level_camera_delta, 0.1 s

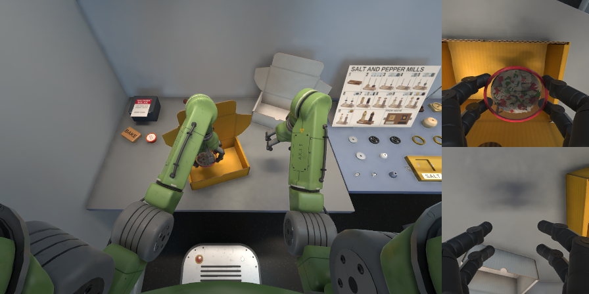R 225 586 394, 0 98 21, -100 0 -2, 59, tips 19 -38 147, 18 37 147, -18 38 147, -18 -38 146. L -56 612 346, -1 100 0, -96 -1 -28, 63, tips 18 40 146, 18 -39 146, -18 -40 146, -18 41 146. Base. Head 0 57. Camera 726, 0 84 54, 100 0 0

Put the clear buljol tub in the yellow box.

R500500500500500500501t500500500i500499500m500500500 L533500509500500499485t500492499i500514498m500514498r500485498 B500500500
